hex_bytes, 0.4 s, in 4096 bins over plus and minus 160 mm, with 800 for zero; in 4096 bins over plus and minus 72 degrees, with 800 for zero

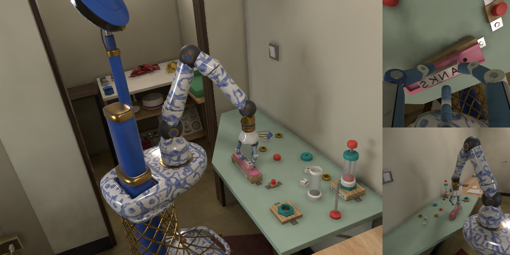R 154 888 1297, -1 100 3, -64 2 -77, 44, tips 0 -30 146, 26 15 146, -26 15 146. Camera 980, -6 47 88, 99 13 0

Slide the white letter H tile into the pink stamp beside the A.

5973A9810800811732B13800800800800800800800800800
